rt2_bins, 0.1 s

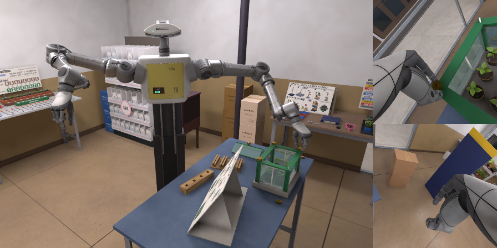R 521 -453 440, 0 0 -100, 98 -21 0, 21, tips 14 24 134, 17 77 136, 7 47 80, -11 43 71. L 403 741 184, 1 4 -100, -94 -33 -2, 11, tips 16 -32 134, 16 -70 136, 7 -48 68, -11 -47 60. Base. Camera 1614 0 851, -93 7 -37, 9 100 -2

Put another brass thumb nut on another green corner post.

0 128 128 128 128 128 128 203 128 128 128 128 128 128 128 128 128 128 128 128 128 128 128 128 128 128 226 128 129 128 128 127 128 128 128 128 128 128 128 128 128 128
